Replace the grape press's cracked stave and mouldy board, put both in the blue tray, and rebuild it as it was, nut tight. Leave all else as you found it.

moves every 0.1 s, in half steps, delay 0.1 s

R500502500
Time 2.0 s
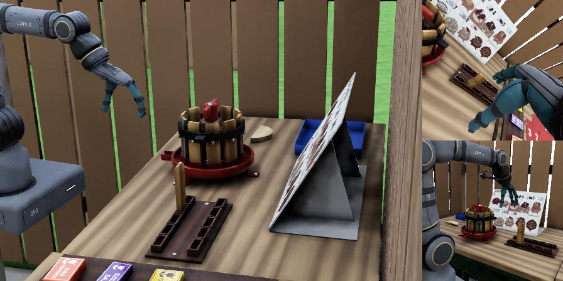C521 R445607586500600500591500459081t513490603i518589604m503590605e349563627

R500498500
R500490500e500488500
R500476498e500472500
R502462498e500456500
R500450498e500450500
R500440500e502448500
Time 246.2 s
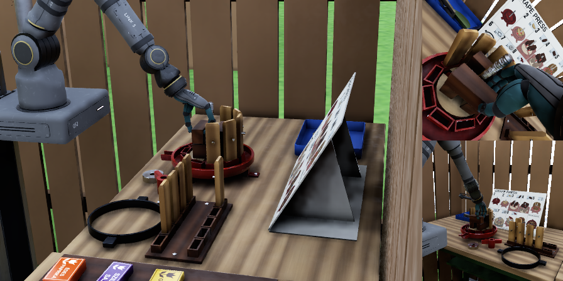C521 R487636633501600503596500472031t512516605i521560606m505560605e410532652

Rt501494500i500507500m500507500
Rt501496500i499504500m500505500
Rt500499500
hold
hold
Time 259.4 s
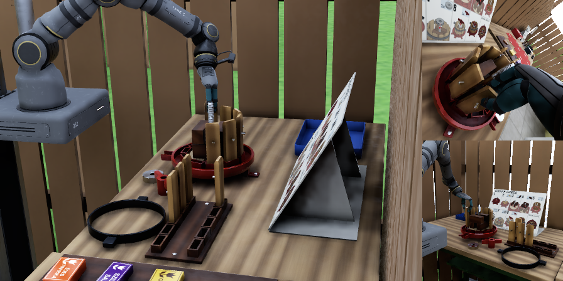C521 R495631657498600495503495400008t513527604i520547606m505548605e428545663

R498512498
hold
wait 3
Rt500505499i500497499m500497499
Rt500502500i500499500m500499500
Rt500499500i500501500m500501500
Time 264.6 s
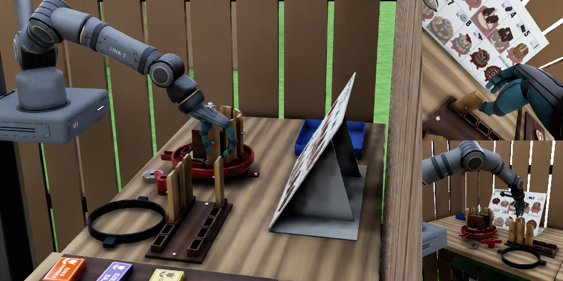C521 R498631578501600500596499473028t512519605i520560606m506559605e405559613

hold
R500502502
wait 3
R500522500500502500500
R500542500
R500554500500502500500
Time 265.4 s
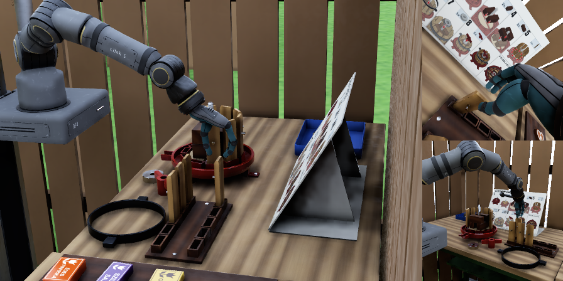C521 R498634579500600500596500472028t512519605i520560606m506559605e405560613

R500552500
R500536500
hold
hold
hold
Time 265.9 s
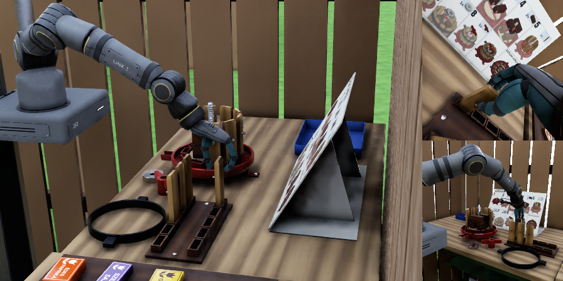C521 R498641579501600500596499471028t512519605i520560606m506559605e407563613

Rt500505500i500495500m500497500
Rt500507500i500493500m500495500
Rt500507500i500493500m500495500
Rt500507500i500492500m500495500
Rt500506500i500493500m500495500
Rt500506499i500492499m500494500
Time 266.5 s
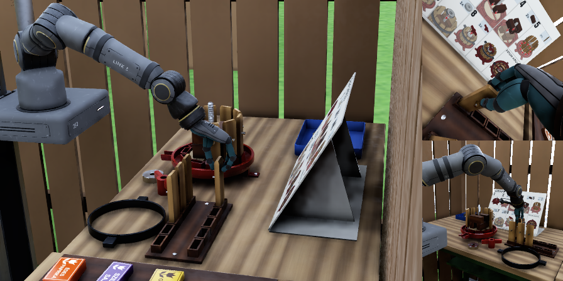C521 R498641579501600500596499471011t513528605i521550606m506552605e407563613

Rt500501499i499497499m500494500
Rt500503499i499497499m500498500
Rt501509498i499495499m499499499
Rt501513496i499494498m499498498
Rt501512497
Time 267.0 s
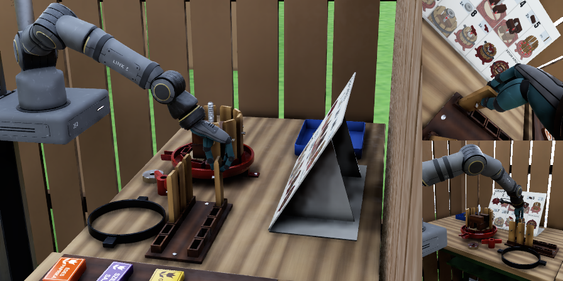C521 R498641579501600500596499471008t512528605i521548606m505550606e407563613

Rt501510497m500496498
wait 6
R500498500
R500478500
R500452502500502500500
R499422510498510498500e487448519
R496404522496518498500
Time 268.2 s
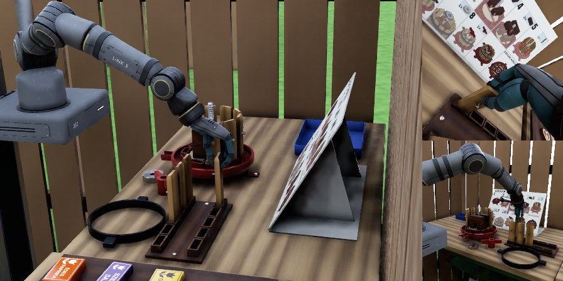C521 R498635579501600500596499471008t512529605i521548606m506550605e406558614

R485402549494526496500
R473412576492528497500
R457430599492528497500
R448446610494526498500
R442458614494524496500
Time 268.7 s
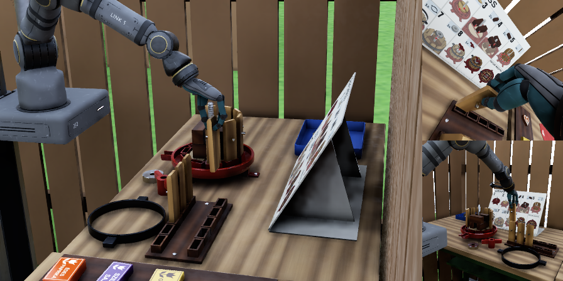C521 R492615595503600493587494452008t512529605i521548606m506550605e402534635

R442464616494522496500
R444466620494518496500
R449468622494516498500
R455470624494514498500
R459470625494514496500t503510497
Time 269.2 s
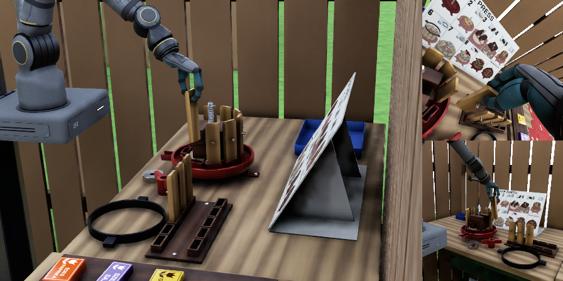C521 R481607619505599488580489441008t512529605i521548606m506550605e391522659

R467470629494512496500
R477472630494510496500
R493486629494508496500
R509506622494510496500
R521546599492514495500
